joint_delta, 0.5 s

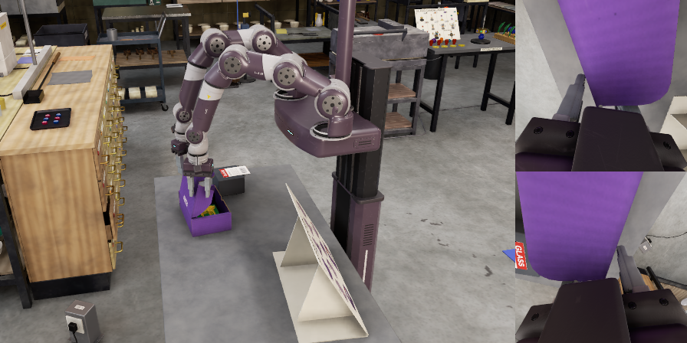R joints 1 47 31 81 0 20 -117, 469 -195 169, 0 0 -100, 89 45 0, 45. L joints -24 60 9 90 0 21 -87, 458 10 171, 1 -1 -100, -93 37 -1, 45. Torso joints 903. Base. Camera 693 1549 1026, -25 -86 -45, -96 28 -1

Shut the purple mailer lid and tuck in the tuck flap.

R514515545526510417476497 L482515543532490415533499 B500500500
